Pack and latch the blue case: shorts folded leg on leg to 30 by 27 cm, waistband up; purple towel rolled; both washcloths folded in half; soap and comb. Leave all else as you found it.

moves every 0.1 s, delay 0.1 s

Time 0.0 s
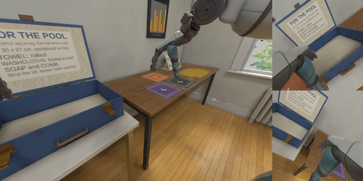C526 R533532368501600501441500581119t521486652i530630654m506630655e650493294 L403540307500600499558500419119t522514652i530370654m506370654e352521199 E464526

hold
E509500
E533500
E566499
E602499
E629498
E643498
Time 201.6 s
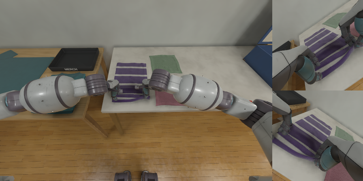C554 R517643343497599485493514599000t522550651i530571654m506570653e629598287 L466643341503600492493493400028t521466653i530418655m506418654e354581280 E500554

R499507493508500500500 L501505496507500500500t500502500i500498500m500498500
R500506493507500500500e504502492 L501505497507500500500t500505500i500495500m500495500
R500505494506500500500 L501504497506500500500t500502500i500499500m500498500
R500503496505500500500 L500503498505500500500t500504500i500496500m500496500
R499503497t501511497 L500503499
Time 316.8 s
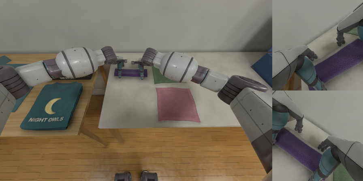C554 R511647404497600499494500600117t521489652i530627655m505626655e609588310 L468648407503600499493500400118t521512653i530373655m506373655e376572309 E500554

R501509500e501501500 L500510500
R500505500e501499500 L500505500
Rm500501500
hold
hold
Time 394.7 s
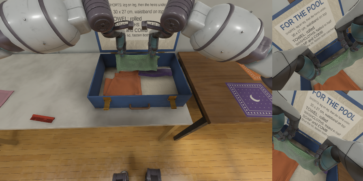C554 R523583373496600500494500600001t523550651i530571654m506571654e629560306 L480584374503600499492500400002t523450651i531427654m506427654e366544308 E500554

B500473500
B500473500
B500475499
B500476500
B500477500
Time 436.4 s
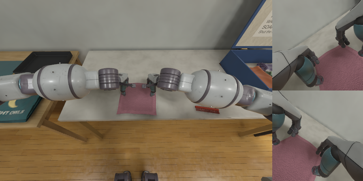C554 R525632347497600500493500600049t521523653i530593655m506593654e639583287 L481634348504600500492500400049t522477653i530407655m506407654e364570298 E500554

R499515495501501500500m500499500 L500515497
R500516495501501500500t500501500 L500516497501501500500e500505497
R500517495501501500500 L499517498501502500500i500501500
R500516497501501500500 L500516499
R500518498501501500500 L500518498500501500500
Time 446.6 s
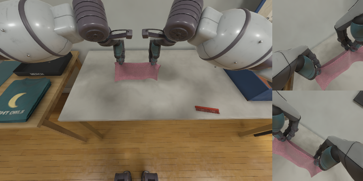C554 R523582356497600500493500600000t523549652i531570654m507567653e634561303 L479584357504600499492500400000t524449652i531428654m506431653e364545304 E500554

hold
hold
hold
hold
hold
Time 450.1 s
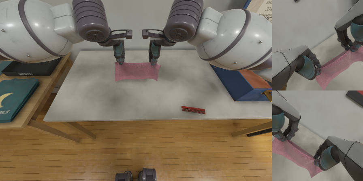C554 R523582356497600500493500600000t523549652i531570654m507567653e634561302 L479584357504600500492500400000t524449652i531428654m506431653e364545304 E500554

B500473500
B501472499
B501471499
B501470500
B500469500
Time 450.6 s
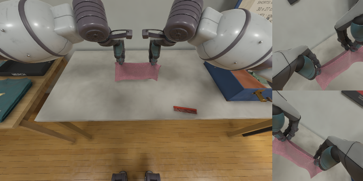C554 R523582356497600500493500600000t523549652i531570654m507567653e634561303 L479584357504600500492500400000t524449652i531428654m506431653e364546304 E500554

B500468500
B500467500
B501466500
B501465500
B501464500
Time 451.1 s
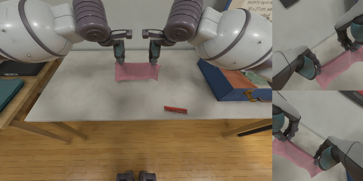C554 R523582356497600500493500600000t523549652i531570654m507567653e634561303 L479584357504600500492500400000t524449652i531428654m506431653e364546304 E500554

B500463500
B500463500
B500462500
B501461500
B501460500
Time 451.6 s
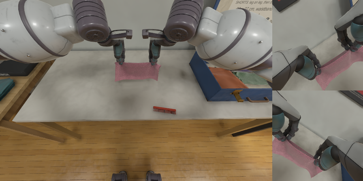C554 R523582356497600500493500600000t523549652i531570654m507567653e634561303 L479584357504600500492500400000t524449652i531428654m506431653e364546304 E500554

B501460500
B501460500
B500459499
B500458499
B500458500
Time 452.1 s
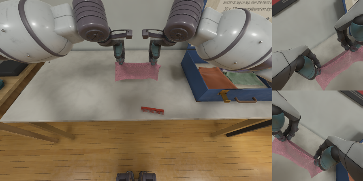C554 R523582356497600500493500600000t523549652i531570654m507567653e634561302 L479584356504600499492500400000t524449652i531428654m506431653e364545304 E500554

B501458500
B501457500
B501456500
B501456500
B501456500
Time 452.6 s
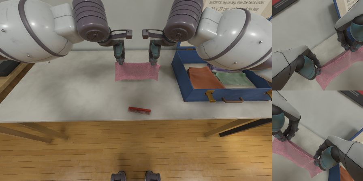C554 R523582356497600500493500600000t523549652i531570654m507567653e636561302 L479584356504600499492500400000t524449652i531428654m506431653e366545304 E500554

B501456500
B500456500
B500455500
B501455500
B501455500
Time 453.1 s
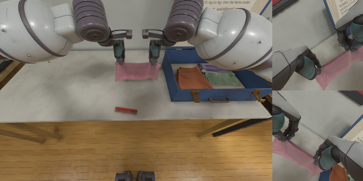C554 R523582356497600500493500600000t523549652i531570654m507567653e634561302 L479584356504600499492500400000t524449652i531428654m506431653e364545304 E500554

B501455499
B500455499
B501455500
B501455500
B501456500
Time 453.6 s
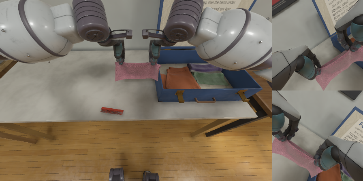C554 R523582356497600500493500600000t523549652i531570654m507567653e634561302 L479584356504600499492500400000t524449652i531428654m506431653e364545304 E500554

B500456500
B500456500
B501456500
B501456500
B501456500
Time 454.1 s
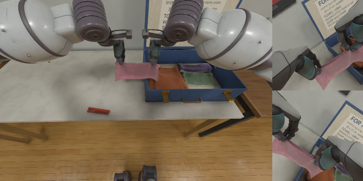C554 R523582356497600500493500600000t523549652i531570654m507567653e634561303 L479584357504600500492500400000t524449652i531428654m506431653e364545304 E500554

B500457500
B501457500
B501458500
B501458500
B500459499
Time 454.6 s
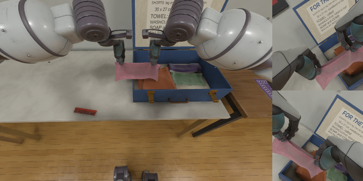C554 R523582356497600500493500600000t523549652i531570654m507567653e634561303 L479584357504600500492500400000t524449652i531428654m506431653e364546304 E500554

B500459499
B500460500
B501461500
B501461500
B501462500
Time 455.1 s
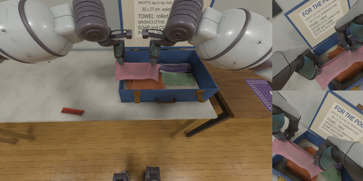C554 R523582356497600500493500600000t523549652i531570654m507567653e634561303 L479584357504600500492500400000t524449652i531428654m506431653e363546304 E500554

B501463500
B501464500
B500464500
B500465500
B500466500
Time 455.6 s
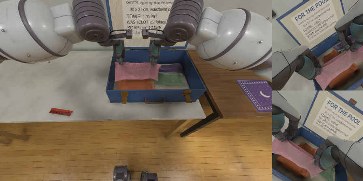C554 R523582356497600500493500600000t523549652i531570654m507567653e634561302 L479584356504600499492500400000t524449652i531428654m506431653e364545304 E500554

B501467500
B501467500
B501468500
B500470500
B500471500
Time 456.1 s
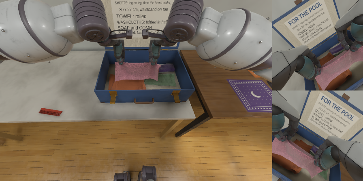C554 R523582356497600500493500600000t523549652i531570654m507567653e634561302 L479584356504600499492500400000t524449652i531428654m506431653e364545304 E500554

B500472499
B500473500
B500474500
B501475500
B501476499
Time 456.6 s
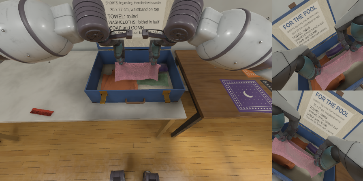C554 R523582356497600500493500600000t523549652i531570654m507567653e634561302 L479584357504600499492500400000t524449652i531428654m506431653e363545304 E500554

B501477500
B500479500
B500480500
B500481500
B500482500
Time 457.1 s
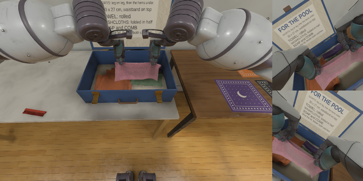C554 R523582356497600500493500600000t523549652i531570654m507567653e634561302 L479584356504600499492500400000t524449652i531428654m506431653e363545304 E500554

B500483500
B500485500
B501486500
B501487500
B500489500
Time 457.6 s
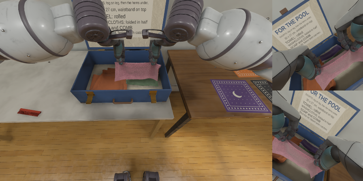C554 R523582356497600500493500600000t523549652i531570654m507567653e634561302 L479584357504600500492500400000t524449652i531428654m506431653e363545304 E500554

B500490500
B500491500
B500492500
B500494500
B500496500
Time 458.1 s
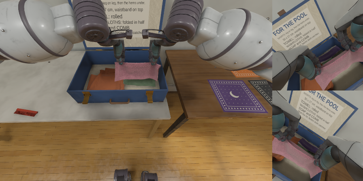C554 R523582356497600500493500600000t523549652i531570654m507567653e634561302 L479584357504600500492500400000t524449652i531428654m506431653e363546304 E500554

B500497500
hold
hold
hold
hold
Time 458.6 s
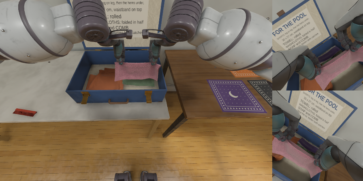C554 R523582356497600500493500600000t523549652i531570654m507567653e634561302 L479584357504600499492500400000t524449652i531428654m506431653e363545304 E500554

hold
hold
hold
hold
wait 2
R502502501499500500500 L502502501499500500500
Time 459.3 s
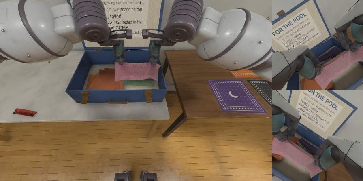C554 R523582356497600500493500600000t523549652i531570654m507567653e634561302 L479584357504600499492500400000t524449652i531428654m506431653e364545304 E500554

R504505502498500499500 L504504502498500500500
R507508504496500499500 L507508503496500499500
R508510504495500499500 L508510505495500499500
R509512505494500499500 L508513505494499498500
R508513504493499499500 L508513504494499498500
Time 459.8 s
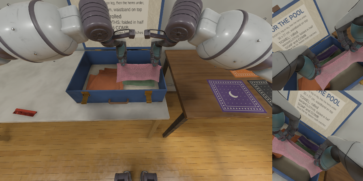C554 R526586358498600493493507600000t523549652i531570654m507567652e635562301 L483588358505600492492493401000t524449652i531428654m506431653e367548307 E500554

R505514503493500499500 L505514503493499499500
R503515502493500499500 L503515501493500499500
R501516500493500499500 L501516500493500499500
R500516498493500499500 L500516498493500499500
R500516496493500499500 L500516497493500500500e502503501
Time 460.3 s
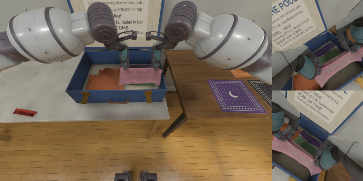C554 R528593358500598482493518598000t523549652i531569654m507566652e634564301 L484595358507598482493482402000t524449652i531428654m506431652e369551308 E500554

R500517496493500500500 L500517496493501500500
R500517495493500500500 L500517495493501500500
R500518494493500500500 L500518495493500500500
R500518494493501500500e500505499 L500518494493500500500
R500518493493501500500e500504499 L500518493494500500500
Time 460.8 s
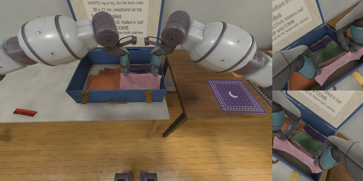C554 R528602355500595470494530595000t523549652i531569654m507566652e633568301 L484603355507595470492470405000t523449652i531429654m506431652e370554308 E500554

R500518491494500500500 L500518491494500500500
R500518490494500500500 L500518490494500500500
R501519491494500500500 L500519491493501500500
R501520493493500500500 L500520494493501500500
R500521497494500500500 L500521497494500500500
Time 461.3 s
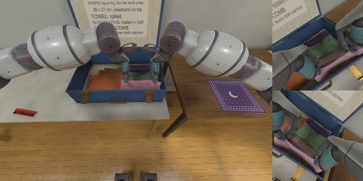C554 R528612350500591458494542591000t523549652i531569654m507566652e632572300 L484613350506590458492458409000t523449652i531429654m506431652e370560308 E500554

R500520501496500500500 L500520501496500500500e502506500
R500517507 L500516507
R500513512 L500512512
R499511516500500500500 L500511516
R500511518 L500512517
